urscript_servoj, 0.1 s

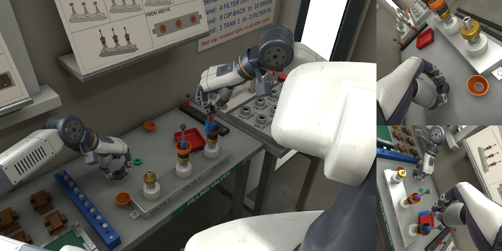R joints 85 21 -58 98 81 -77 -8, 534 48 1053, 24 6 -97, 20 97 11, 0, tips 15 41 124, 24 51 125, 6 53 125, -10 42 60, -21 40 54. L joints 78 71 -83 100 105 -54 -34, 533 305 847, 0 0 -100, -56 83 0, 23, tips 15 -24 124, 23 -62 125, 6 -62 125, -10 -42 56, -22 -42 51. Torso joints 588. Base. Camera -88 152 1484, 79 -6 -61, -8 -100 0
servoj([1.4858, 0.3654, -1.0132, 1.7166, 1.4064, -1.3362, -0.1330]) # right
rq_move(255) # right
set_thumb([0.015, 0.041, 0.124]) # right
set_index([0.024, 0.051, 0.125]) # right
set_middle([0.006, 0.053, 0.125]) # right
set_ring([-0.010, 0.042, 0.060]) # right
set_little([-0.021, 0.040, 0.054]) # right
servoj([1.3612, 1.2314, -1.4463, 1.7438, 1.8336, -0.9500, -0.5873]) # left
rq_move(194) # left
set_thumb([0.015, -0.024, 0.124]) # left
set_index([0.023, -0.062, 0.125]) # left
set_middle([0.006, -0.062, 0.125]) # left
set_ring([-0.010, -0.042, 0.056]) # left
set_little([-0.022, -0.042, 0.051]) # left
set_torso([0.588])
set_base([0.000, 0.000, 0.0000])

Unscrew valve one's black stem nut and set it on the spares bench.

set_thumb([0.016, 0.045, 0.123]) # right
set_index([0.023, 0.049, 0.125]) # right
set_middle([0.006, 0.051, 0.124]) # right
set_ring([-0.010, 0.042, 0.059]) # right
servoj([1.3065, 1.1995, -1.4417, 1.6695, 1.8988, -0.9584, -0.7639]) # left
rq_move(234) # left
set_thumb([0.016, -0.037, 0.121]) # left
set_index([0.023, -0.056, 0.123]) # left
set_middle([0.006, -0.054, 0.122]) # left
set_ring([-0.010, -0.042, 0.057]) # left
set_base([0.000, 0.000, 0.0001])
